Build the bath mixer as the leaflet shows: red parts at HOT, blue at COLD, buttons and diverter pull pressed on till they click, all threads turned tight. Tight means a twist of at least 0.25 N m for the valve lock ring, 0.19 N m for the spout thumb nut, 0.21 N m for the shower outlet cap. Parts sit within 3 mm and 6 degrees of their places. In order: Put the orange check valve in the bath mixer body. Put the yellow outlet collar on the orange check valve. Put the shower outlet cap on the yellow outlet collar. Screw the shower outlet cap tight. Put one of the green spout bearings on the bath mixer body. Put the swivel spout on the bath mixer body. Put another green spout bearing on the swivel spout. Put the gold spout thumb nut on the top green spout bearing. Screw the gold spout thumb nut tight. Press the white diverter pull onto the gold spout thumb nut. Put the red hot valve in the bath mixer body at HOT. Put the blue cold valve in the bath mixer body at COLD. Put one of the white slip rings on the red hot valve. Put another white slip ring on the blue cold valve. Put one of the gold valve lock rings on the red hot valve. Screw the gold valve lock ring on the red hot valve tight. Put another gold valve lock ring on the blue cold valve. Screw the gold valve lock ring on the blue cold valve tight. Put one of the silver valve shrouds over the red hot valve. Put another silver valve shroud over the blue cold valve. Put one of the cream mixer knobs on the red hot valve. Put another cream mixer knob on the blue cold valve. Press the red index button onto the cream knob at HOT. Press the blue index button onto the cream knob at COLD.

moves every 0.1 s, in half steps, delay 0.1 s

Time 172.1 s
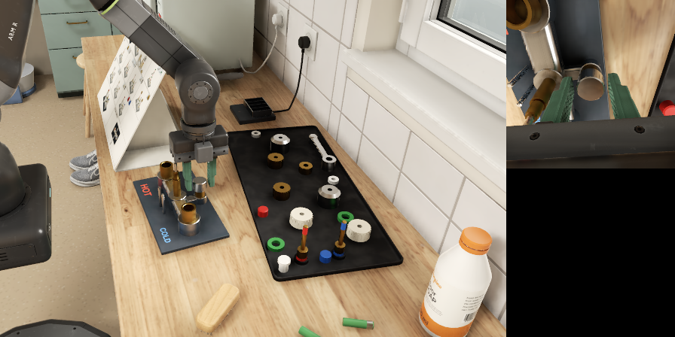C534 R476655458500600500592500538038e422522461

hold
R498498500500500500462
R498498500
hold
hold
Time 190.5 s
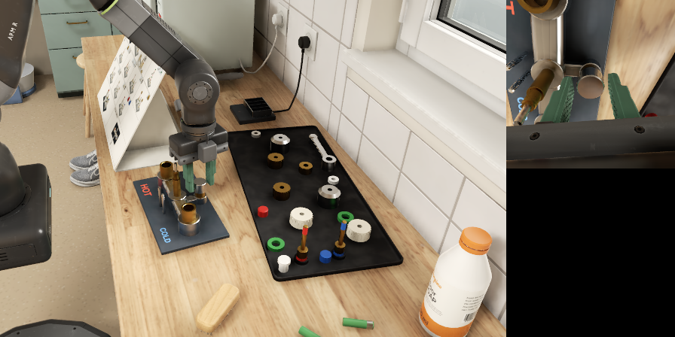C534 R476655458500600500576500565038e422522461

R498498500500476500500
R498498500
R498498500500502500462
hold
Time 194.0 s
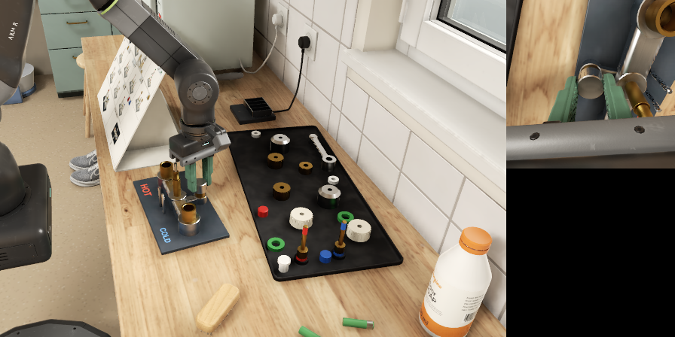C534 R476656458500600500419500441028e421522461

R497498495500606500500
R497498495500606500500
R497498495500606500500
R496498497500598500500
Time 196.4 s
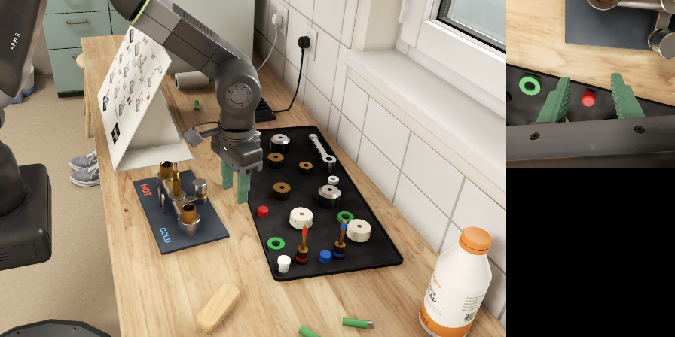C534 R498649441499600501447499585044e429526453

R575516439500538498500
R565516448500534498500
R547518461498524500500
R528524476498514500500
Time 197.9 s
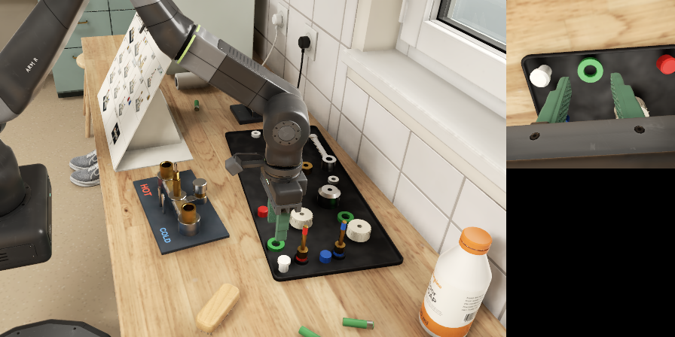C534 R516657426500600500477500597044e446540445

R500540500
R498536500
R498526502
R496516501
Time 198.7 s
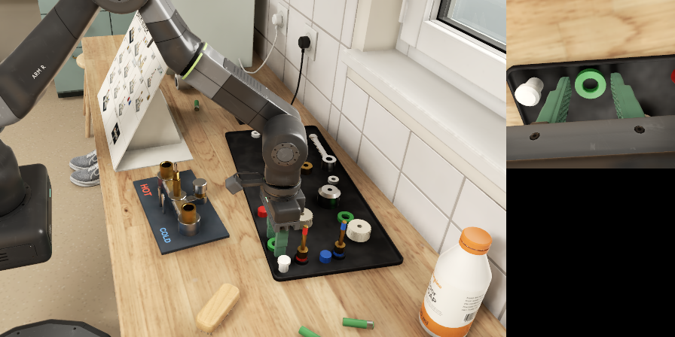C534 R516667426500600500477500597044e450545444

R498498502500500500460
hold
R498498500500500500467
hold
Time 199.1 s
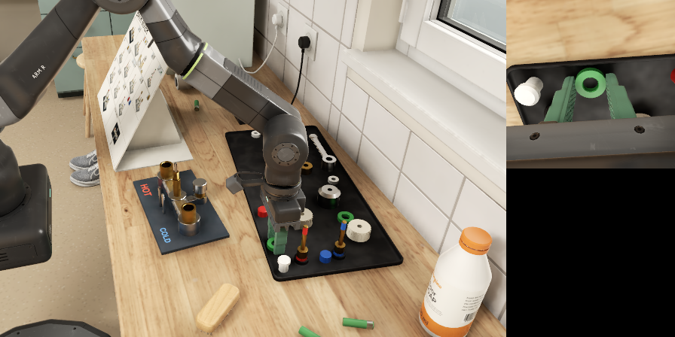C534 R516667426500600500477500597033e451545445

hold
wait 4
R496480501
R495458503
R487436506500496500500
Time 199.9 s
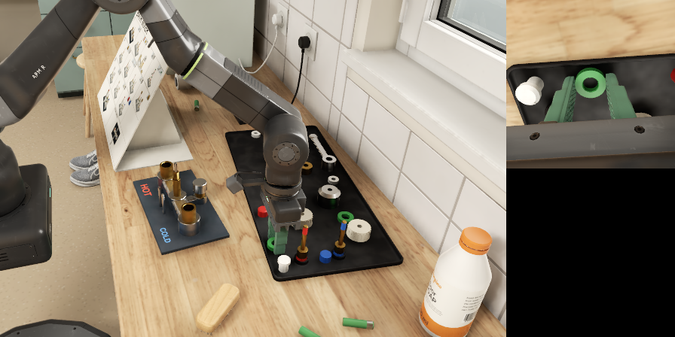C534 R516665426500600500477500597033e450544444

R476426512500490500500
R456422523500480500500
R436426534500470500500
R420438542500464500500
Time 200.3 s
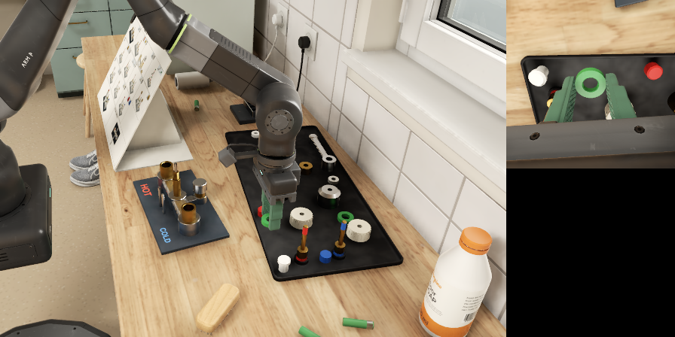C534 R511651429500600500469500595033e440535446

R411454546500462502500
R409466550502460502500
R407472549502458500500
R405476549500456500500
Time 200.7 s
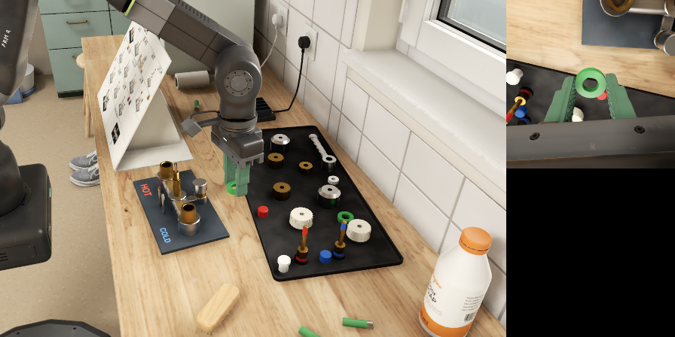C534 R491639440500600500440500580033e418519451

R405478549500458502500
R414480545500462502500
R427482537502466500500
R445486527502476500500
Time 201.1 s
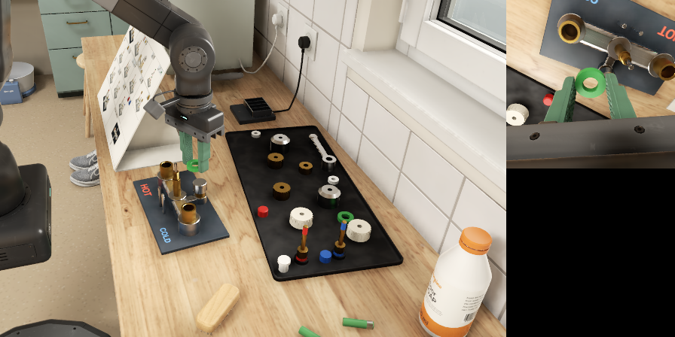C534 R474635449500600499421500561033e405514453

R462490520500484502500
R480494511500492502500
hold
R498500500
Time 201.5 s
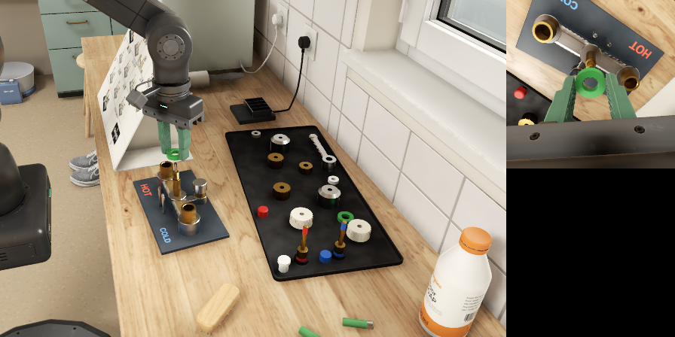C534 R465633453500600500413500549033e397511454

hold
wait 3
R500500500
hold
hold
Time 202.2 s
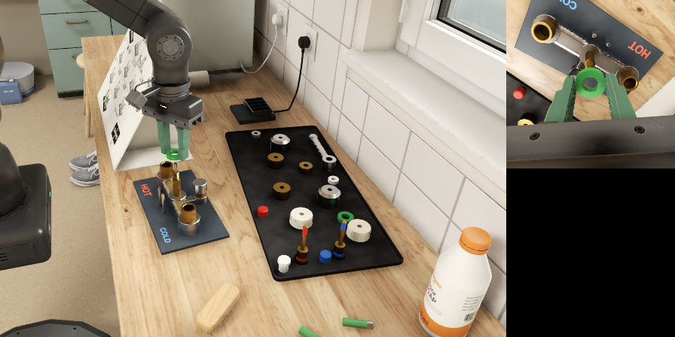C534 R465633453500600500413500549033e398511454

hold
R498506500
R498512498
R498516498
R498516500
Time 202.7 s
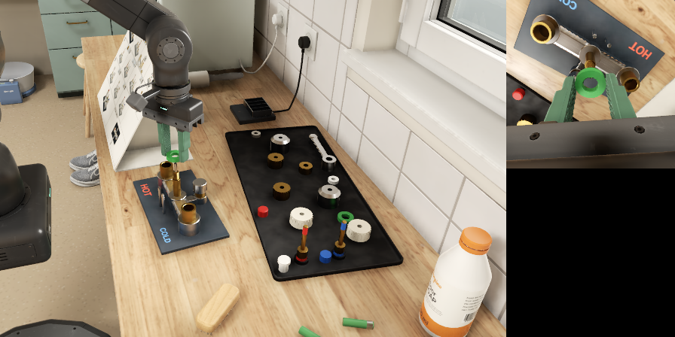C534 R465635453499600500413500549033e399512454

R500518502500498498500
R500520502
R498526500500500500500
R498534500
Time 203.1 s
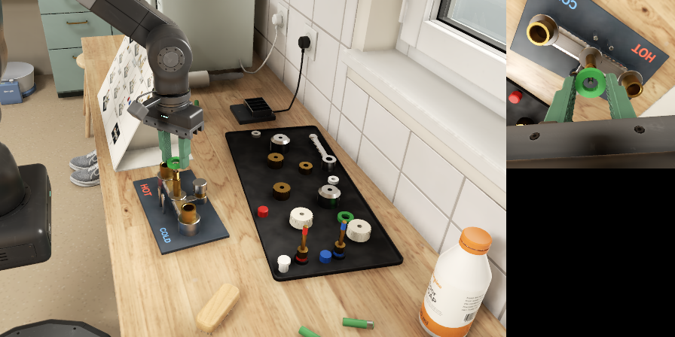C534 R465639453500600500413500549033e402513455

R498538500
R498538500
R498538500
R498538500
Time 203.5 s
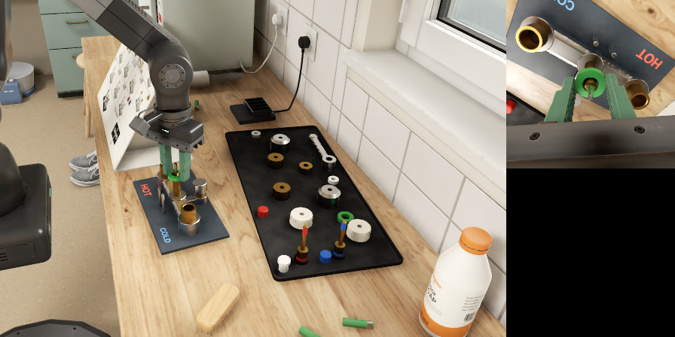C534 R465648453500600500413500549033e410516457

R498538500
R498536500
R498526500
R498514500
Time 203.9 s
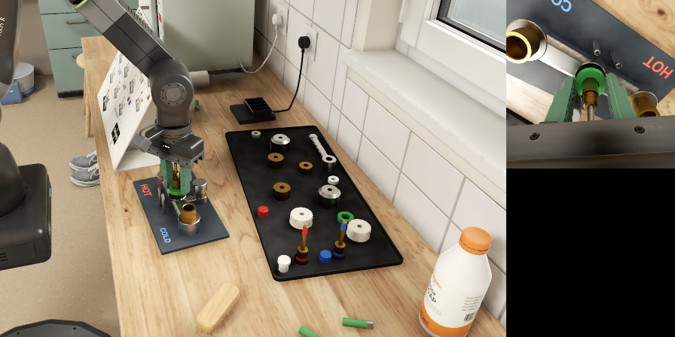C534 R465655453500600500413500549033e415519458

hold
R498500500
hold
hold
R498500500500500500511
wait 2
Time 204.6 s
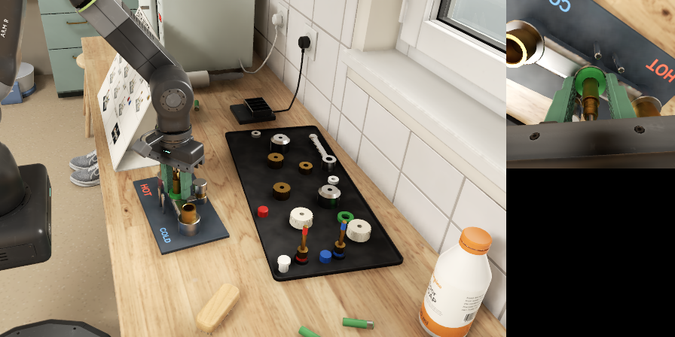C534 R465657453500600500413500549033e417519458

hold
hold
hold
R500490500
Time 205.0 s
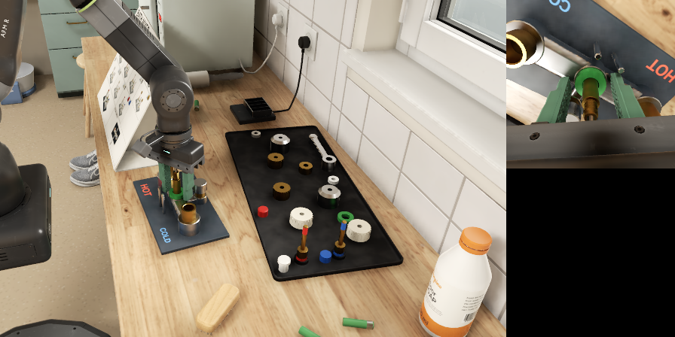C534 R465657453500600500413500549044e417520458

R500472502
R508458511500496500500
R522450528500488500500
R543456548500482500500
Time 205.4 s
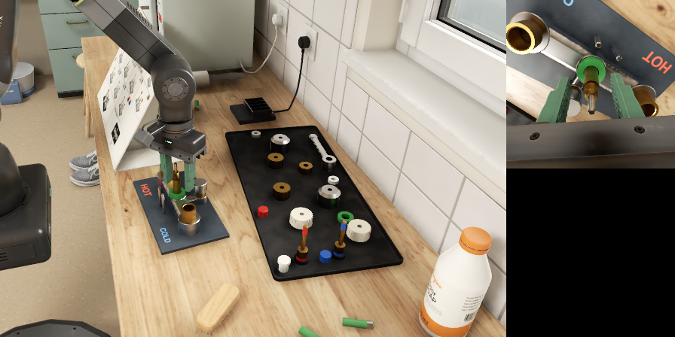C534 R467651455500600500412500547044e413518458

R561472563498474500500
R572490569498470502500
R578502570498468502500
R581506564496468499500
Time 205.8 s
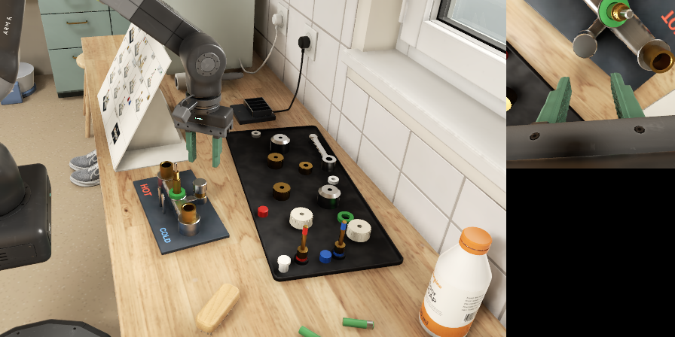C534 R483646470499600498403500525044e419521465

R583506560496468499500
R586506557498468500500
R589508553498468500500
R590506547496468499500
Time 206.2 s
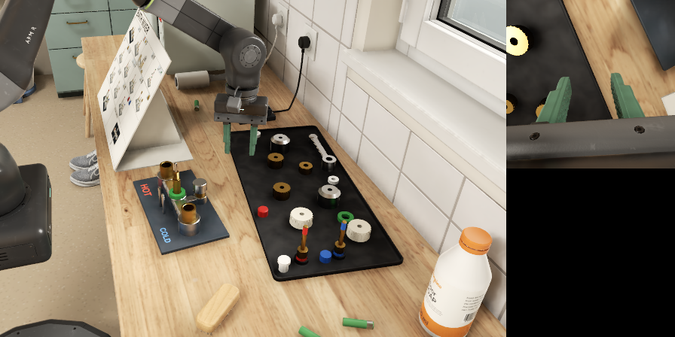C534 R499648482499600495400500504044e428528471

R592506542496468499500
R593506538498468498500
R596506534498468498500
R599506528496468497500
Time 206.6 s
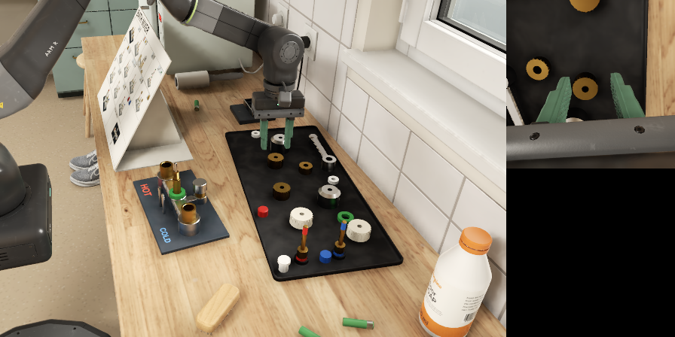C534 R523649492501600493403499477044e443545480

R601508525496470497500
R594506520498472498500
R585504512498474498500
R568504507500478498500
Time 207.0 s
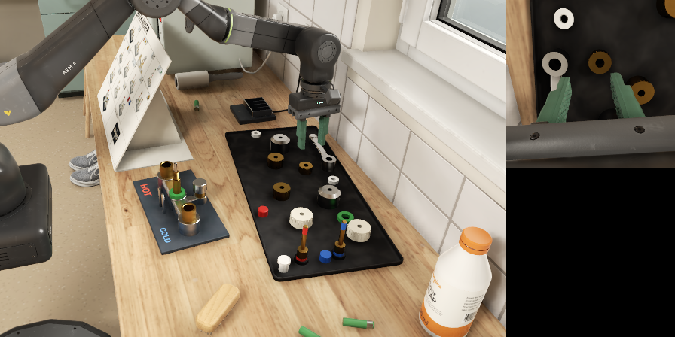C534 R541651496503600491409499459044e453558483

R550504506500484498500
R530500503500492498500
hold
hold
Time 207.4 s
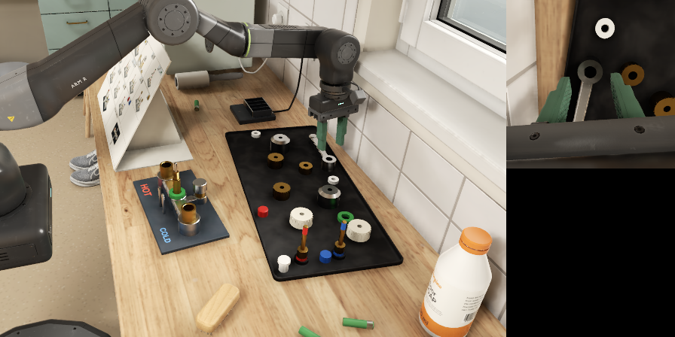C534 R551652497505599491414500450044e460571484

hold
hold
R498516500
R500536498
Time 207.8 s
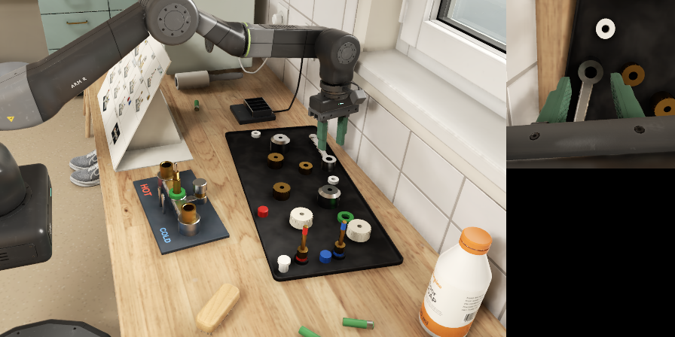C534 R551652497505599491413500450044e460572484

R500552498
R498554500
R496540499
R498520500
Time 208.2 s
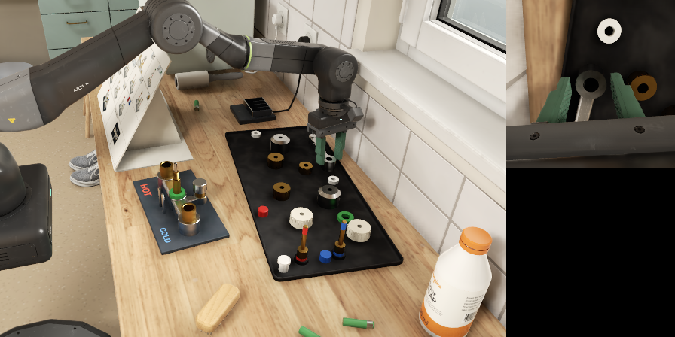C534 R551664497505599491413500450044e462577485

R498506500
hold
hold
R498498498500498500460
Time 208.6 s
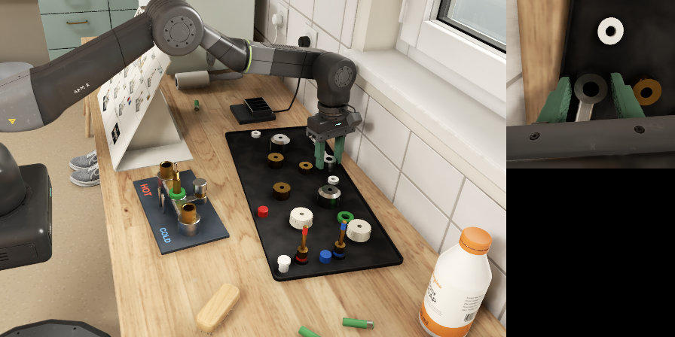C534 R551665497505599491413500450044e462577485

R498498498500498500460
R498498500500500500460
R498498500500500500460
hold
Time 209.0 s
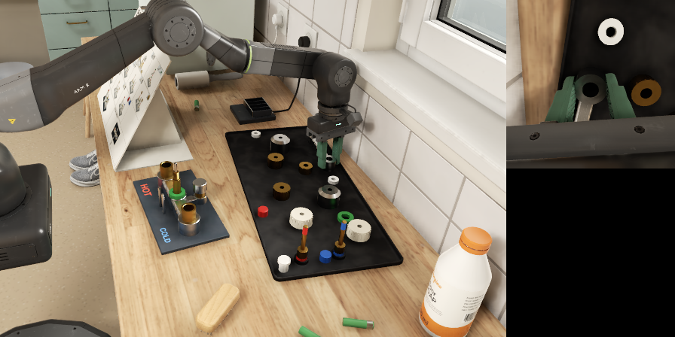C534 R551665497505599491414500449032e462577485

hold
hold
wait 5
R496478497
R492458497500498500500
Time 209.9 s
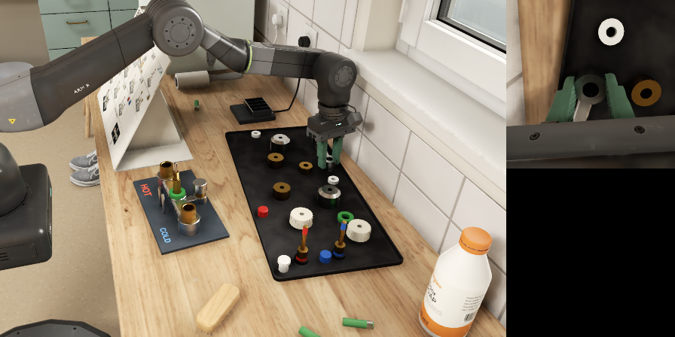C534 R551665497505599491414500449031e462577485

R477440490502490500500
R459432479502478500500
R436434467500464500500
R420446458500454500500
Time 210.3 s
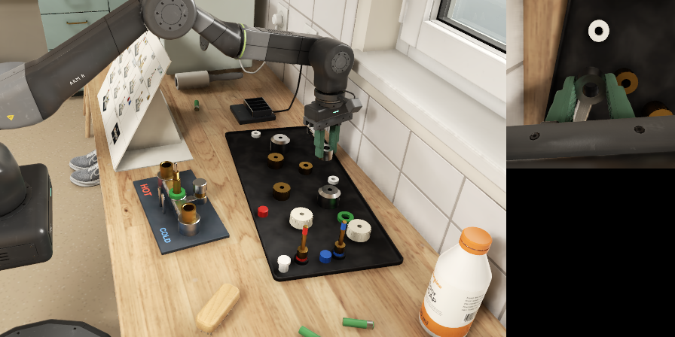C534 R547654495506600492419500442031e457565482

R410458455502448500500
R407466452502446502500
R405470452500446502500
R405472452500446500500
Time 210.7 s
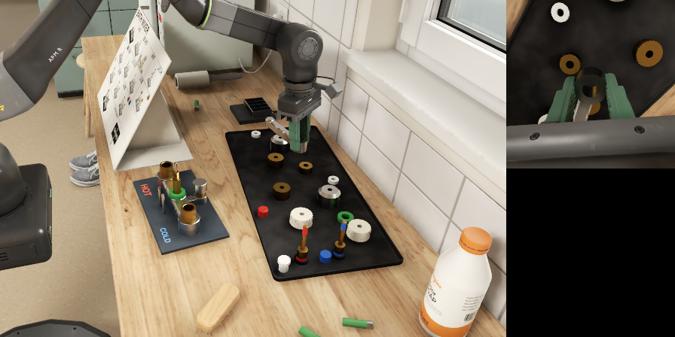C534 R528645485509599495446500416031e443542475

R403472452500446500500
R405472452500446502500
R405472452500444502500
R405472452500444502500
